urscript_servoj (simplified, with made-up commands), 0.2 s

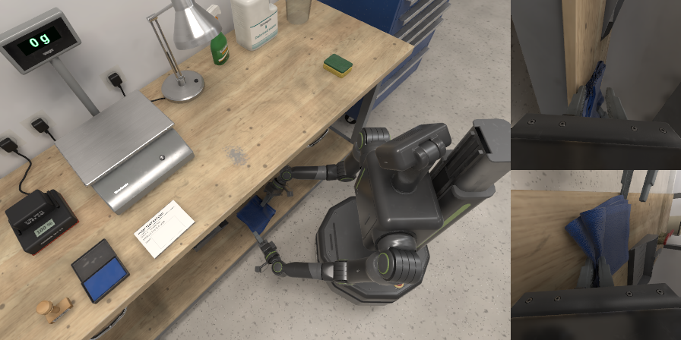R joints 3 11 89 48 -57 -143, 528 -197 277, 57 51 -65, 48 44 76, 8. L joints 14 -8 56 86 -46 -13, 563 -26 275, 56 -81 -19, 17 -12 98, 32. Torso joints 265. Camera 444 473 1743, 8 -51 -85, -100 -2 -8
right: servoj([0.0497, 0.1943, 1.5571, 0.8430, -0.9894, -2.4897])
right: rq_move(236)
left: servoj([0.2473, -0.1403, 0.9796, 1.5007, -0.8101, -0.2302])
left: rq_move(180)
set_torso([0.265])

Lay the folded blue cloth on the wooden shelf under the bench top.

right: servoj([0.0482, 0.1952, 1.5553, 0.8505, -0.9840, -2.4952])
right: rq_move(245)
left: servoj([0.2072, -0.1108, 1.0348, 1.5036, -0.8402, -0.2089])
